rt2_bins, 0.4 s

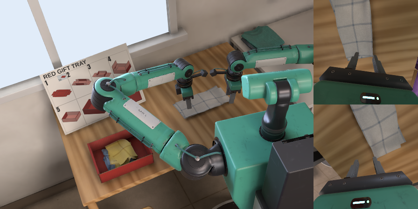R 494 -31 835, 0 8 -100, 100 -9 0, 44. L 516 161 836, 0 -8 -100, -100 8 0, 44. Base. Camera -599 425 2040, 69 -7 -72, -20 -97 -9

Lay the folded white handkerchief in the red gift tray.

0 122 143 130 139 127 71 146 157 118 130 117 129 72 146 128 128 128
